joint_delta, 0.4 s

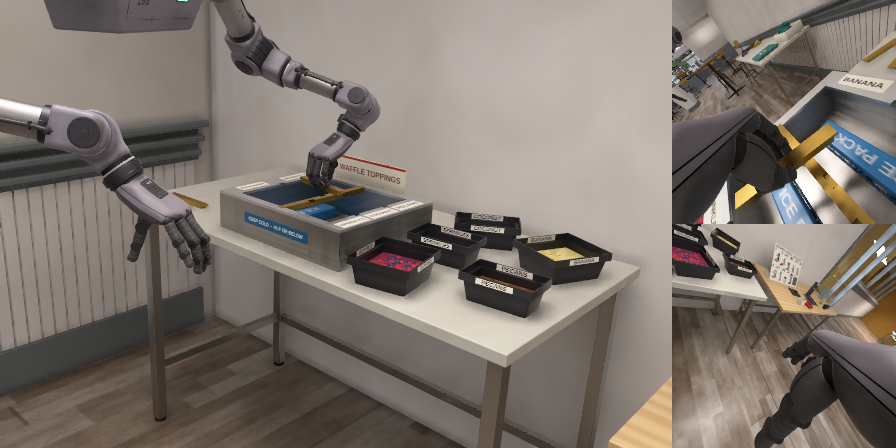R joints -38 54 127 -153 42 -157, 269 -280 1014, 0 0 -100, 97 25 0, 96, tips 15 -12 123, 26 105 124, 5 106 125, -16 106 122, -40 102 103. L joints -17 50 94 78 -100 -121, 211 479 955, -7 5 -100, 58 82 0, 14, tips 15 -32 124, 22 -62 126, 5 -61 125, -12 -59 122, -30 -56 109. Torso joints 670. Base. Camera 899 -1151 1427, -35 88 -31, 93 38 4

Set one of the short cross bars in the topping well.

R500499500501500499500t500500500i500500500r500500500 L606393435420458549487t502468485i498520492m500510496r501507497l500500500 B500500500
